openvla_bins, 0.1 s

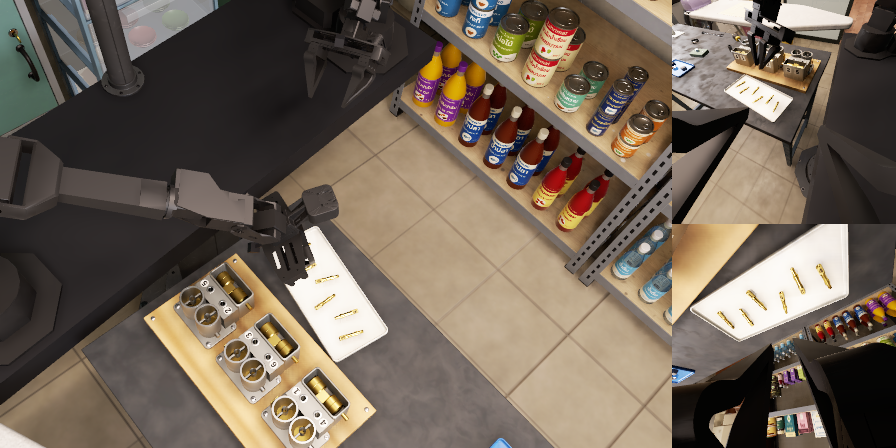R -45 52 1085, 43 33 84, -32 -81 48, 20. L -12 -222 1133, -33 94 9, -84 -34 42, 66. Camera 1914, 8 -50 -86

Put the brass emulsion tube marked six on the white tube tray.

done
